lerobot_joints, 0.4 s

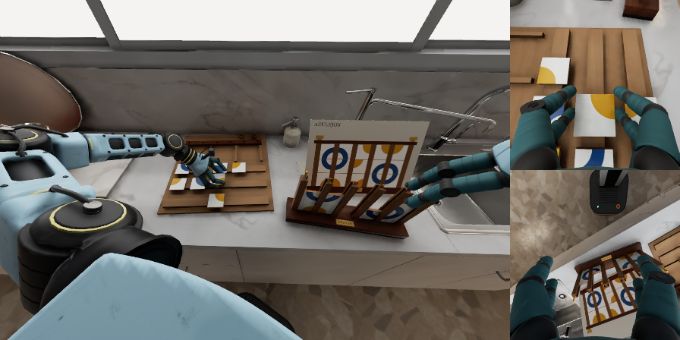R joints -37 135 68 110 -51 94 150, 380 -158 1307, 0 0 -100, 0 100 0, 112, tips 19 -66 131, 19 66 131, -19 66 131, -19 -66 131. L joints 53 94 -84 101 131 -41 12, 419 393 988, 34 -51 -79, -83 -56 0, 50, tips 18 33 131, 19 -33 131, -19 -36 132, -19 36 132. Torso joints 834. Base. Head 32 49. Camera 120 42 1532, 56 34 -75, 52 -85 0
{"right_j1.pos": -37.2, "right_j2.pos": 135.5, "right_j3.pos": 68.1, "right_j4.pos": 110.3, "right_j5.pos": -50.5, "right_j6.pos": 94.4, "right_j7.pos": 150.1, "right_grip.pos": 100, "right_thumb_x.pos": 18.6, "right_thumb_y.pos": -65.9, "right_thumb_z.pos": 131.2, "right_index_x.pos": 18.6, "right_index_y.pos": 65.7, "right_index_z.pos": 131.2, "right_middle_x.pos": -18.6, "right_middle_y.pos": 65.7, "right_middle_z.pos": 131.2, "right_ring_x.pos": -18.6, "right_ring_y.pos": -65.7, "right_ring_z.pos": 131.2, "left_j1.pos": 53.1, "left_j2.pos": 94.1, "left_j3.pos": -83.8, "left_j4.pos": 100.8, "left_j5.pos": 130.6, "left_j6.pos": -41.0, "left_j7.pos": 12.0, "left_grip.pos": 45, "left_thumb_x.pos": 18.3, "left_thumb_y.pos": 33.1, "left_thumb_z.pos": 131.4, "left_index_x.pos": 18.6, "left_index_y.pos": -33.2, "left_index_z.pos": 131.3, "left_middle_x.pos": -18.6, "left_middle_y.pos": -36.1, "left_middle_z.pos": 131.6, "left_ring_x.pos": -18.6, "left_ring_y.pos": 36.1, "left_ring_z.pos": 131.7, "t1.pos": 834.0, "forward.pos": 0.0, "left.pos": 0.0, "turn_left.pos": 0.0, "pan.pos": 31.5, "tilt.pos": 48.7}

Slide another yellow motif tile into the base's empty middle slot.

{"right_j1.pos": -37.2, "right_j2.pos": 135.4, "right_j3.pos": 68.2, "right_j4.pos": 110.3, "right_j5.pos": -50.5, "right_j6.pos": 94.4, "right_j7.pos": 150.1, "right_grip.pos": 100, "right_thumb_x.pos": 18.6, "right_thumb_y.pos": -65.8, "right_thumb_z.pos": 131.2, "right_index_x.pos": 18.6, "right_index_y.pos": 65.7, "right_index_z.pos": 131.2, "right_middle_x.pos": -18.6, "right_middle_y.pos": 65.7, "right_middle_z.pos": 131.2, "right_ring_x.pos": -18.6, "right_ring_y.pos": -65.7, "right_ring_z.pos": 131.2, "left_j1.pos": 53.3, "left_j2.pos": 94.4, "left_j3.pos": -83.6, "left_j4.pos": 100.8, "left_j5.pos": 131.5, "left_j6.pos": -41.5, "left_j7.pos": 11.5, "left_grip.pos": 45, "left_thumb_x.pos": 18.3, "left_thumb_y.pos": 33.4, "left_thumb_z.pos": 131.4, "left_index_x.pos": 18.6, "left_index_y.pos": -33.6, "left_index_z.pos": 131.3, "left_middle_x.pos": -18.6, "left_middle_y.pos": -26.2, "left_middle_z.pos": 130.8, "left_ring_x.pos": -18.6, "left_ring_y.pos": 27.6, "left_ring_z.pos": 130.6, "t1.pos": 834.0, "forward.pos": 0.1, "left.pos": 0.3, "turn_left.pos": 0.0, "pan.pos": 31.5, "tilt.pos": 48.7}
